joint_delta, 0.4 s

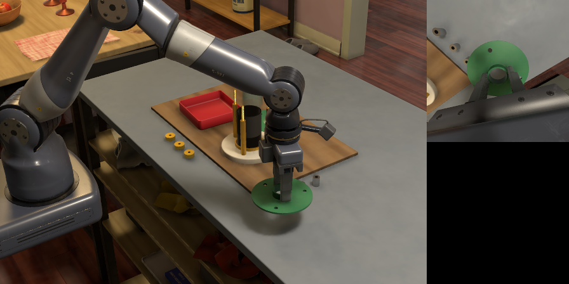R joints 45 47 67 0 67 -24, 439 -386 79, -1 0 -100, -36 -93 0, 39. Torso joints 528. Base. Camera -214 -1224 842, 44 73 -52, 85 -53 -4

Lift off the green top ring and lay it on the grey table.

R516559502498437485461 B500500500
